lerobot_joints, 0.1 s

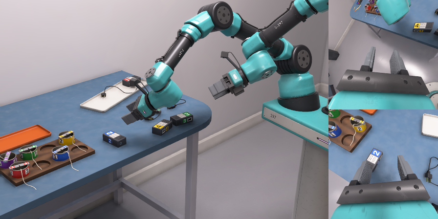R joints -3 54 72 87 -55 97, 804 -299 111, 53 -64 -56, -67 -72 18, 67. L joints -33 32 116 35 -25 96, 598 -46 242, 77 -40 -49, -63 -53 -57, 39. Camera 1596 1137 875, -50 -76 -41, -83 55 0
{"right_j1.pos": -2.9, "right_j2.pos": 54.3, "right_j3.pos": 71.9, "right_j4.pos": 87.1, "right_j5.pos": -54.8, "right_j6.pos": 96.5, "right_grip.pos": 71, "left_j1.pos": -33.0, "left_j2.pos": 32.4, "left_j3.pos": 116.4, "left_j4.pos": 35.0, "left_j5.pos": -25.0, "left_j6.pos": 95.7, "left_grip.pos": 41}

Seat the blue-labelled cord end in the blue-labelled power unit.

{"right_j1.pos": -3.6, "right_j2.pos": 58.4, "right_j3.pos": 64.3, "right_j4.pos": 92.0, "right_j5.pos": -60.9, "right_j6.pos": 97.5, "right_grip.pos": 71, "left_j1.pos": -33.0, "left_j2.pos": 32.4, "left_j3.pos": 116.4, "left_j4.pos": 34.9, "left_j5.pos": -25.0, "left_j6.pos": 95.8, "left_grip.pos": 41}
